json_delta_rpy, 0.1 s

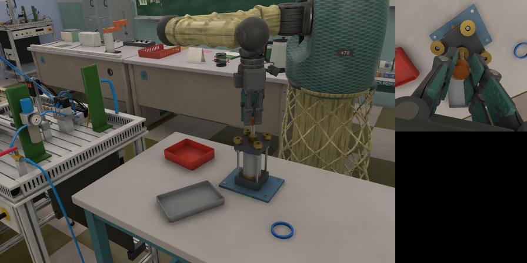R 715 -331 234, 0 0 -100, 95 32 0, 21. Base. Camera 1600 -281 607, -88 -21 -43, -21 98 -5

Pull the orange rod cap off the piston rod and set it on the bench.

{"arm": {"position": {"x": -0.2, "y": 0.0, "z": -1.3}, "grip": 0.09}}
